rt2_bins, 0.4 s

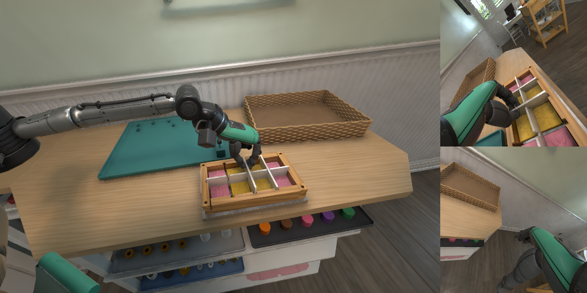R 444 -358 293, 0 0 -100, 100 0 0, 96, tips 15 -12 123, 21 106 124, 4 106 125, -13 107 122, -28 104 102. L 472 115 73, 3 -6 -100, -56 82 -7, 0, tips 15 -39 124, 24 -53 126, 7 -53 125, -10 -43 56, -22 -42 51. Base. Head 23 29. Camera 168 36 387, 70 35 -63, 39 -92 -8

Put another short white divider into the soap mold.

0 128 128 128 128 128 128 0 128 128 128 128 128 128 128 128 128 128 128 128 128 128 128 128 128 122 128 128 128 255 128 128 128 128 128 128 128 128 128 128 128 128 128 128 128 128 128 128 128 128
